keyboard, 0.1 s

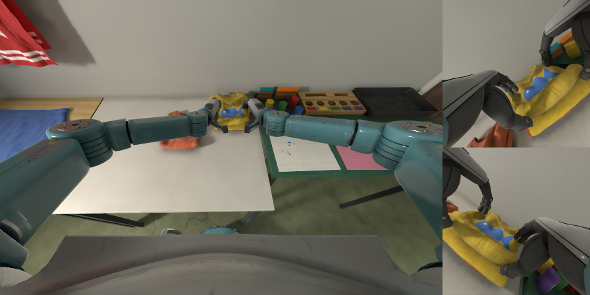R 115 489 490, -20 90 39, -11 -42 90, 66, tips 15 6 124, 21 87 125, 4 86 125. L -16 489 488, 19 90 39, -9 41 -91, 67, tips 15 -6 124, 21 -88 125, 4 -87 125. Base. Head 0 57. Camera 1345, 0 84 54, 100 0 0

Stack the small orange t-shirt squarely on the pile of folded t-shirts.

R> r2 s2 x1 L> r2 s2 x1 middle 0 1 0
